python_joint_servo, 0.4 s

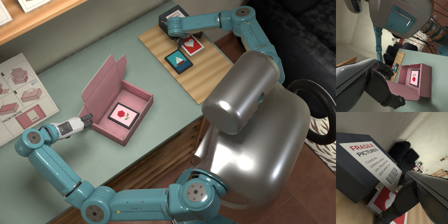R joints 67 55 -80 81 52 -101 140, 455 -482 842, 0 0 -100, -38 -93 0, 96, tips 15 -10 123, 21 102 126, 4 106 125. L joints 73 33 -38 63 108 -100 -101, 549 193 1063, 23 -41 -88, 57 79 -22, 64, tips 15 -7 124, 21 -86 126, 4 -86 125. Torso joints 320. Base. Camera 66 464 2191, 19 -38 -90, -87 -50 3
right.servo_j([1.168, 0.967, -1.404, 1.417, 0.904, -1.768, 2.446])
right.gripper.move(0.096)
right.move_thumb(0.015, -0.010, 0.123)
right.move_index(0.021, 0.102, 0.126)
right.move_middle(0.004, 0.106, 0.125)
left.servo_j([1.266, 0.568, -0.656, 1.101, 1.888, -1.751, -1.767])
left.gripper.move(0.064)
left.move_thumb(0.015, -0.007, 0.124)
left.move_index(0.021, -0.086, 0.126)
left.move_middle(0.004, -0.086, 0.125)
torso.move(0.320)
base.move(0.000, 0.000, 0.000)

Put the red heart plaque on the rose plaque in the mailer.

right.gripper.move(0.067)
right.move_thumb(0.015, 0.002, 0.124)
right.move_index(0.021, 0.097, 0.126)
right.move_middle(0.005, 0.099, 0.125)
left.servo_j([1.266, 0.568, -0.656, 1.100, 1.888, -1.751, -1.768])
left.gripper.move(0.065)
left.move_middle(0.004, -0.087, 0.126)
